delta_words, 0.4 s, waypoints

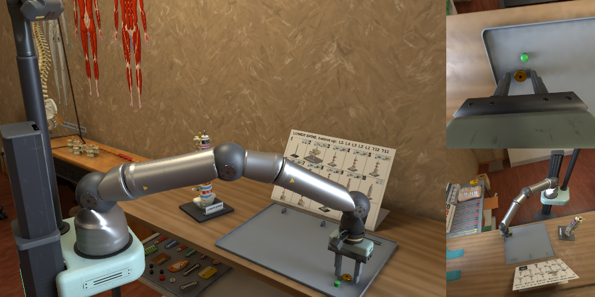R 350 731 983, 0 100 0, -78 0 62, 44. Base. Camera 754, 0 33 94, 100 1 0

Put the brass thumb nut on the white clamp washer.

R right 0 tipaway 0 close 40 B500500500
